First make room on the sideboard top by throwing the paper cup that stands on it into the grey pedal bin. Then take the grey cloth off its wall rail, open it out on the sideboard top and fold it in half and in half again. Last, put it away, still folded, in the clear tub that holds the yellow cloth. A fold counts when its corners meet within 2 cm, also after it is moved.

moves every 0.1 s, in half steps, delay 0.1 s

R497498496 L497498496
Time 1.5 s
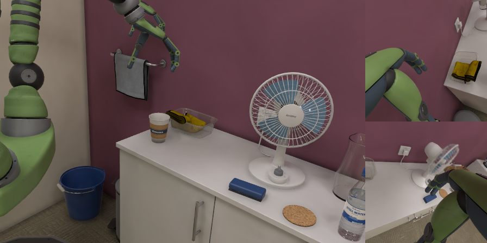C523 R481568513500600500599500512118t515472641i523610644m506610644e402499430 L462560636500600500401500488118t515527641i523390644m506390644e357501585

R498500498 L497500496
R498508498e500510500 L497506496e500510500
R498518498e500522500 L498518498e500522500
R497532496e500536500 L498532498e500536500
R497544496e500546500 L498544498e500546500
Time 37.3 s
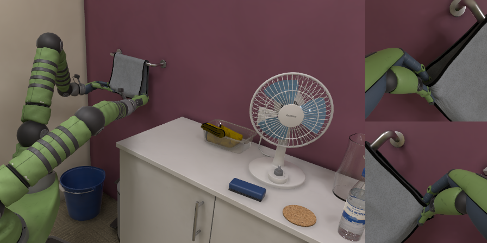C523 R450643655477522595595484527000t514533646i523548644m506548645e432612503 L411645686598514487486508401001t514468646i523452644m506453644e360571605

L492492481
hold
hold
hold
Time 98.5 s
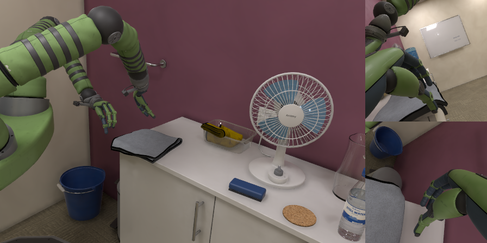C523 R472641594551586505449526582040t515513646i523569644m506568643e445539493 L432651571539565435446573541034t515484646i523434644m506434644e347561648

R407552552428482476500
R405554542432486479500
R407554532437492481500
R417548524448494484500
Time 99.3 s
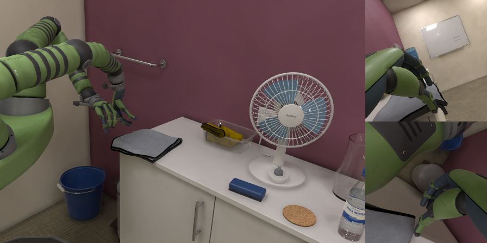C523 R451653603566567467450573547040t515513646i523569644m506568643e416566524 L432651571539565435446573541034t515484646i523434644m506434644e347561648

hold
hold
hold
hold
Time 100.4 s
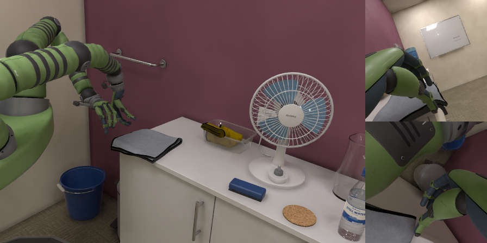C523 R451653603567567466450573546041t515513646i523569644m506569643e415566524 L432651571539565435446573542034t515484646i523434644m506434644e347562648

R506534480492500489500t500493499i500506500m500506500 L510528480
R508536478492500489500t500497500i500502500m500502500 L512532479502500498500t500501500i500499500m500499500
R509536476492500489500t500494499i500506500m500506500 L512532477
R513534475492500489500t500497500i500502500m500503500 L514530477504502497500t500502500i500498500m500498500e509546504
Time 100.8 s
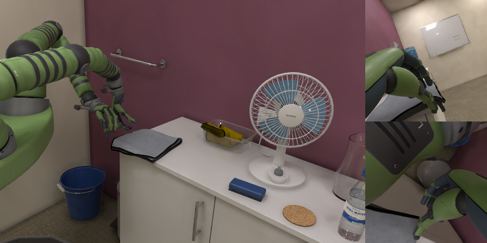C523 R452659600570561463454578543051t515508646i523574644m506574644e414570525 L434656568540566436447573542036t515484646i523434644m506434644e349568649

R519528472t500494499i500506500m500506500 L515526476i500499500m500499500
R526522468495500495500t500498500i500502500m500502500 L518522478t500502500i500498500m500498500
R533516464t500496499i500504500m500504500 L520518477
R537512464 L520514477
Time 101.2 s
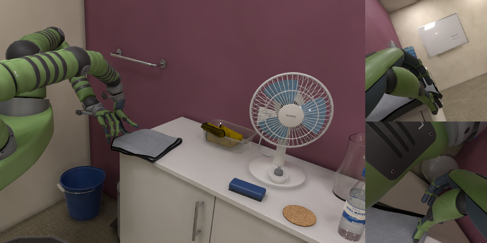C523 R456663595572558462457581540061t514503645i523579644m506579644e416571524 L437660565540566436448573543040t514486646i523432644m506432644e351574650

R538506466 L520508479
R534498468t500501500i500498500m500498500 L517504482i500501500m500501500
R524488479t501504501i500497500m500498500 L512500487
R508478490t500502500 Lt501499500
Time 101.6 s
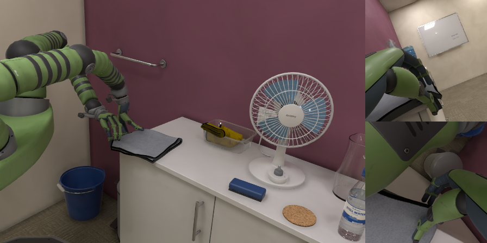C523 R462664591572558461457581540061t515503645i523578644m506579644e420568522 L440661562540566436447573543040t514487646i523432644m506432644e353578650

R496472499t500501500
R490472502502500502500t500506501i500495499m500497500 L500496498t500498500i500503500m500503500
R489476504505500505500t500502500i500497500m500498500e509486494 Lt500497500m500502499
R493482504510500508500t500505500i500495500m500495500e522486489 Lt500491501i499506499m500503499
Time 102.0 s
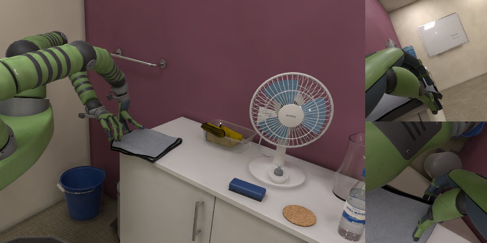C523 R461660591572559462456580541053t515508646i523574644m506577644e421564521 L440661562540566436447573543035t515485646i523435644m506434644e353578650

R494490501511500512500t500504500i500495500m500495500 L498496498t500496500i500504500m500504500
R494494501513500514500t500505500i500495500m500493500 L498494498t500497500i500503499m500502500
R493498504511500512500t500505500i500495500 Lt500491500i499506498m500504499
R492500502t500505500i500495500m500493500 Lt500496499i500504500m500504500
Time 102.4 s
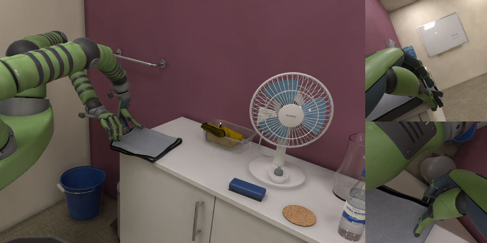C523 R460659592568565466451575545040t515514646i523568644m506570644e425562518 L440661562540566436447573543024t515478647i523440643m506438643e353577650

R493504504t500505500i500495500 Lt500497500
R492504502t500505500i500495500m500495500 Lt500499500i501501502m500503501
R493504504t500505500i500495500m500495500 Lt500498500i500503501m500504501
R493504504t500505500i500495500m500495500 Lt500491500i499504498m500502499
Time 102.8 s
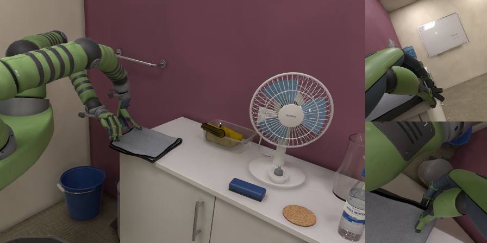C523 R459660593566567467450573546027t515521647i523562644m506563644e426562518 L440661562540566436447573543016t515474647i523443644m506442644e353577650

R493504504t500505500i500495500m500495500 L498496498t501482499i498509496m500504498
R493504504t500505500i500495500m500495500 Lt501476498i498512495m500507497
R492504502t500505500i500495500m500495500
R492504502t499505500i500495500m500495500 Lt501480497i499512496m500506498
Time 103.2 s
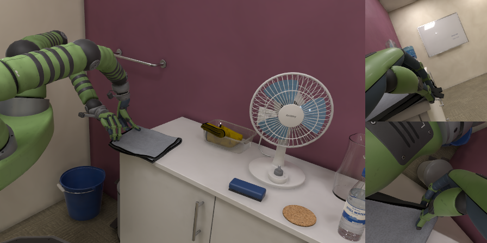C523 R459661594566567466450573546016t515526647i523555644m506557644e425564519 L440660562540566436448573543005t515465647i522446643m506445643e353577650

R492506502i500495500m500495500 Lm499506498
R493506504t500505500i500495500m500495500
Ri500494500m500494500 Lt502480497i497513495m500507498
R498498500t500499500i500494500m500494500 L500496498
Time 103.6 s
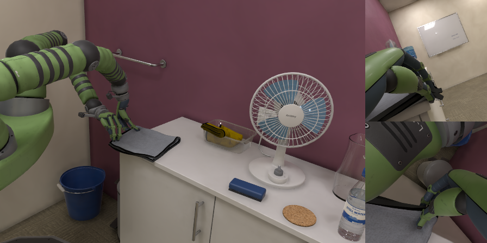C523 R457662594567567466450573546010t515526646i524550644m506552645e424565519 L440660562540566436448573543004t515465646i523447643m506446643e353577650

R502480498505500503500i500493499m500493499 L502484498503500504500t502479497
R507460494508498507500i499493499m500493499 L505468495506498507500m499507497
R509442492510498510500t500501500i499493499m500493499 L509456494508498511500t502486498i499509497m499505498
R509438492510498510500t500501500i499496499m500496499 L509454494511498512500t501492499i499506498m500503499e504442497
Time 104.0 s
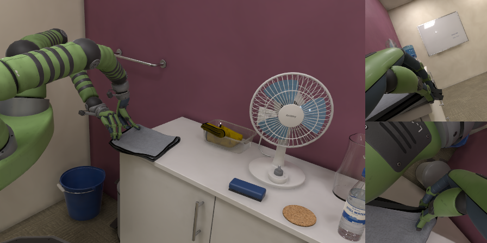C523 R458658594565569469448570548008t515522647i524545645m507546645e426560517 L441657562538569438445571544004t514466646i523447643m506446643e353573650

R507452492508498509500t500511500i498493496m499496497 L507464494e502458498
R503472495t501520500i496489494m499494496 Lt501489499i499506498
Rt501526499i495486493m499492495 Li499507498m500504499
hold
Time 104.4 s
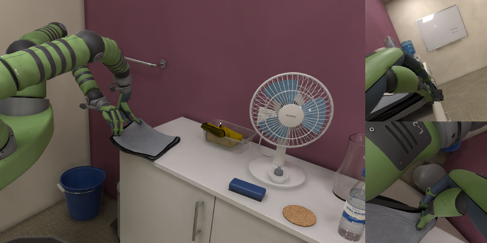C523 R459653594563573472445567550006t514524647i523544644m506546645e430555514 L442653561536572440442567547005t514467646i523448643m506446643e353567650

Ri496486493 Lt501488500
Lt501487499i499508497m500504498
Lt502486499
Li498508497m500505498
Lt501485498
R507490492506500507500 L509488494506498507500
R521478485514498518500 L523476485512494520500t502484499i498509497
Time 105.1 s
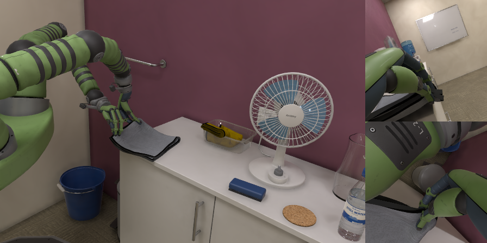C523 R459652594562573472445567550006t514524647i524543644m506546645e430555514 L442653561536572440442567546005t514467646i523448643m507447643e353567650

R536468476522496528500 L538462476521490530500t502484499
R543460471527494533500 L545456470524488538500t502483499
R544460468530492537500 L546454468527488539500t502483498i498509496m499505498
R547460470532492536500 L548456467527488539500t502482498i498510496
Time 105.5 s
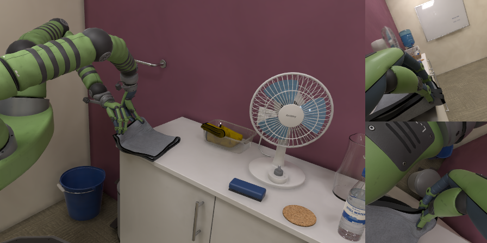C523 R464649591552583482435553555006t514525647i524543644m506547645e443551502 L447649559526582450431552549004t514467646i523448643m507447643e358561649

R551466469533492538500t502524498 L550460467527490539500e555500501
R552472467531494539500m499490494 L554466464527490541500m500506498e587496496
R558476465531494539500 L558474463525490542500t503481498e614480488
R562484463531494539500t502524498i495485492 L564482462525490542500t503480498i498510496
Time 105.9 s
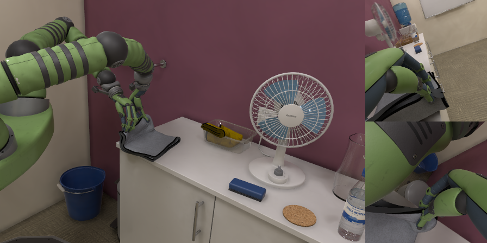C523 R470645588534594498425529559005t514526647i524544645m506547645e456555487 L454644555509592463419529551004t514467646i522449643m506447643e369560649

R566490462531494539500m500489494 L569490461525492542500i498511496
R567498459529492541500 L573496456527492541500t503479498
R569502459529492539500 L575502456527494539500t503478497i498512495m500506497
R569510459526492537500t502524498 L575508456524494538500t503477497m500507497
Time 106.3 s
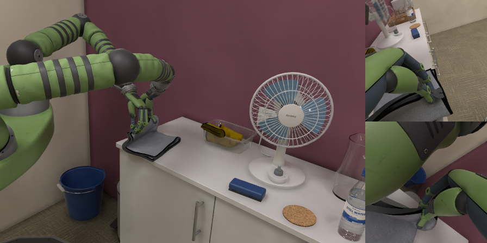C523 R479643583514598514419503559004t515526646i525544645m506547646e464567475 L464643550489596476413503549004t513467646i522449643m506447643e394553642

R567516459523494530500m499488494 L573518456522492534500t503476497e636502437
R565526460517494523500 L571528457517492531500
R560534463512494516500i493484492 L567538459514492526500
R554538466508496511500 L564542462510492520500
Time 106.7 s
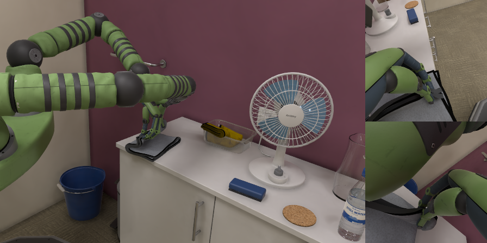C523 R489646578497597526418483555004t514527646i525544645m505547646e465580473 L475646544472595485413481545003t513467646i523449643m506448643e414554632

R547536470506496507500 L557542468509494512500
R543534473i498482491 L549536469
R532526479 L536528476
hold
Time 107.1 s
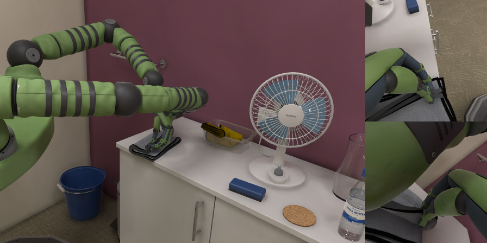C523 R497652574493595529418478553004t514527646i524544645m505547646e462587479 L483652539465593488413473541003t513467646i523449643m506448643e424559625

Rt502524498i493485492
hold
hold
hold
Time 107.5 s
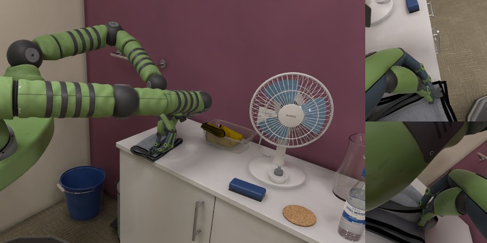C523 R499654573493595529418478553004t514527646i525544645m505547646e462587480 L485654538465593488413473541003t513467646i523449643m506448643e426560624

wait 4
R497492495 L501492494
R498488490 L504488489
R501488487 L505488485
R501492485 L505492485
R499500488 L503500485e509510494
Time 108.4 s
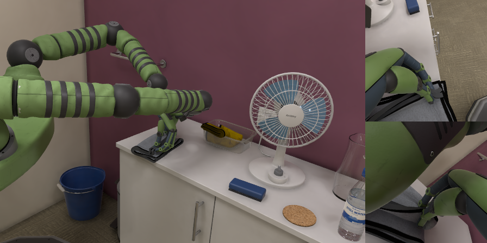C523 R499653572493596529418478553004t514527646i525544645m505547646e463586478 L486653537465593488413473541003t513467646i523449643m506448643e427559623

R499506488 L503508487e511516494
R500508492
hold
hold
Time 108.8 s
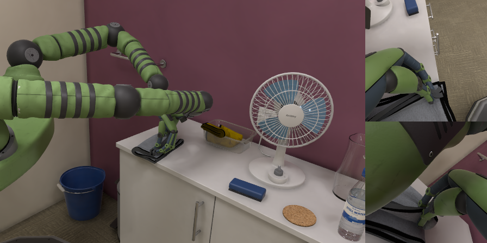C523 R500653570493595529418478553004t514527646i525544645m505547646e463587477 L487654535465593488413473541003t513467646i523449643m506448643e428561623

hold
hold
hold
R490478500 L490474502
R484458503 L485452505
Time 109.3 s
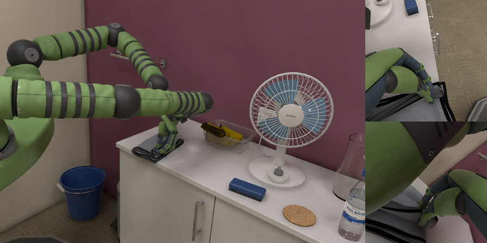C523 R499653571493595529418478553004t514527646i525544645m505547646e463587477 L487654535465593488413473541003t513467646i523449643m506448643e428560623

R482444504 L483436506
R486444503 L486436501e481466508
R495454497 L497446495
R504466491 L506462489
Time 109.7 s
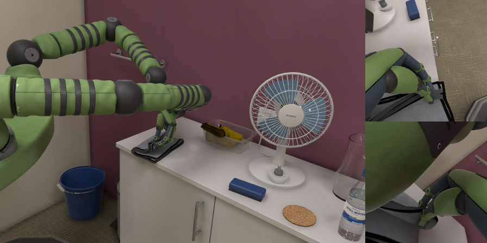C523 R498646571493596529418478553004t514527646i525544645m505547646e465581473 L485644536465593488413473541003t513466646i523449643m506448643e424554624

R509488486 L513488485
R513508485 L517512482
R514528487 L515534485
R512540489 L514548487
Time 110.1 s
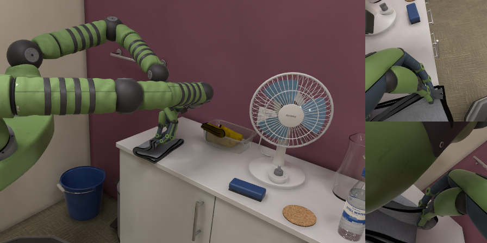C523 R500645569493595529418478553004t514527646i525544645m505547646e465582473 L487644534465593488413473541003t513466646i523449643m506448643e427555622

R507546492 L509554492e517542494
R503546495 L505554495
R499534496 L502540498
R498520498 L500522498
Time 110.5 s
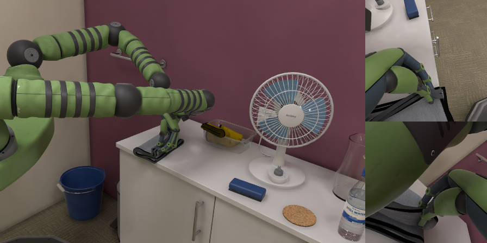C523 R501653569493595529418478553004t514527646i525544645m505547646e464586476 L489653533465593488413473541003t513466646i523449643m506448643e429561621

hold
hold
hold
hold
R497500496t502521499i494487493m501490494 Lt503480497i498510495m499506497
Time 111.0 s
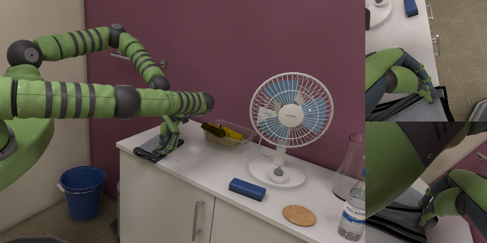C523 R501654569493595529418478553004t514527646i525544645m505547646e463587477 L489654533465593488413473541003t513466646i523449643m506448643e430562621

Rt501511500i497497496m501498496 Lt502492500i499503498m500501499
Rt501501500i499510498m501508497 Lt502505500i500495500m500496500
Rt501496500i500513499m500510498 Lt502510501i501493501m500495501
Rt501494500i499511499m500508498 Lt502511500i501494501m500495500
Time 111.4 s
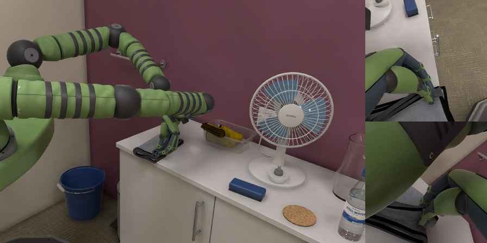C523 R501654569493596529418478553012t515527646i524553644m506555644e463587477 L489654533465593488413473541012t515471647i523444643m506444644e430562621

Rt500495500i499508500m499506500 Lm500497500
Rt500498500m500501500 Lt500502500i500499500m500499500
Ri499500500
R501492494t500498500i501500500m500501500 L501494496t500501500i500498500m500498500
R508484490 L506488491i500498500
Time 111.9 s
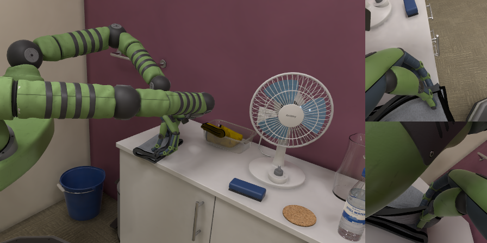C523 R501654569493596529418478553022t515523647i522560644m506559643e463587477 L489654533465593488413473541021t515477647i523441644m506441644e430561621

R513468485t500497500i500502500m500503500 L510472488t500503500i500497500m500497500
R515448483 L512454489
R512426481t500497500i500502500m500502500 L512432491t500503500i500498500m500498500
R508406480i500502500 L511412494e493460497
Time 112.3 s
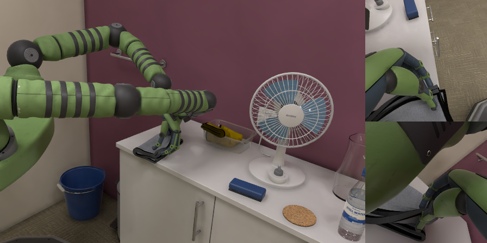C523 R503649567493595529418478553027t515520647i523562644m506562643e464584475 L490650532465593488413473541027t515480647i523438644m506438644e430558620

R503412483 L507414494i500499500e493466497
R501436487 L503440495e496480499
Le498488498
hold
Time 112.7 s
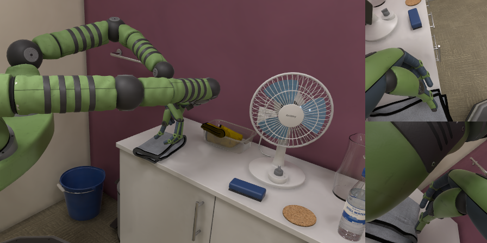C523 R504637565493596529418478553030t515518647i523564644m506563643e466577472 L492638531465593488413473541029t515481647i523437644m506437644e429554620

L498494498
hold
hold
R526486468
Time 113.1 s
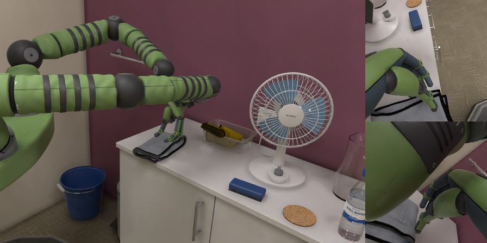C523 R504636565493595529418478553030t515518647i523564644m506563643e466577472 L492638532465593488413473541029t515481647i523437644m506437644e429553620

R554474438
R575470409500506500500
R572474395498512500500
R559486390498522500500e537486384
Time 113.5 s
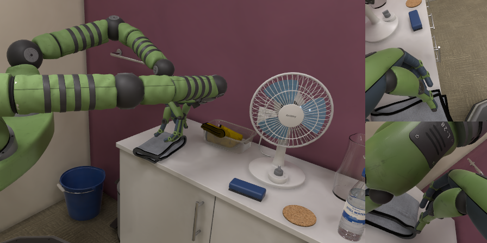C523 R512633556493595529419478554030t515518647i523564644m506563643e468576469 L492638532465593488413473541029t515481647i523437644m506437644e429553620

R541498391498528500500e540486349
R528508388498536498500
R520512383498540498500
R513516375496542499500
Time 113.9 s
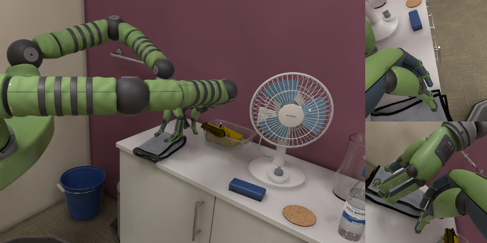C523 R520633540498596528428479566030t515518647i523564644m506563643e473573443 L492637531465593488413473541029t515481647i523437644m506437644e429552620

R502520373496540501500
R487522372498536500500
R472522375500530500500
R456522378500522500500 L505500497501498504500t500501500i500499500m500498500
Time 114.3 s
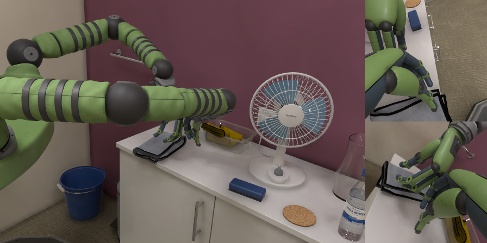C523 R521636520503597526444481580030t515518647i523563644m506563643e472568417 L491638531466593489413473541029t515481647i523437644m506437644e429552620

R442522381500516500500 L506506491506500509500
R427524385 L511514483513504516500t500503500i500497500m500497500
R417524387500506500500 L517522474519508523500i500498500m500498500e564524434
R410526390 L522528467527510529500t500504500i500497500m500497500e578530412
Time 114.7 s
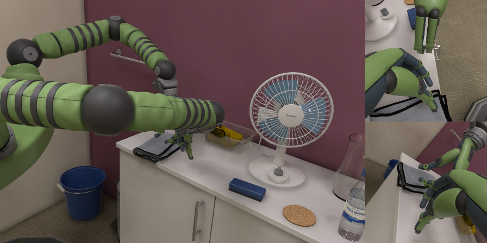C523 R513640502506597525451481585030t515518647i523564644m506563643e466564395 L493639530461592492415467541034t515483647i523435644m506434644e434554615

R408530393 L525534462529512533500
R414540400500502502500 L527534462532512534500t500503500i500497500m500497500
R422556410501506504500 L525536462532512534500
R433576424499508504500 L520530469526510527500
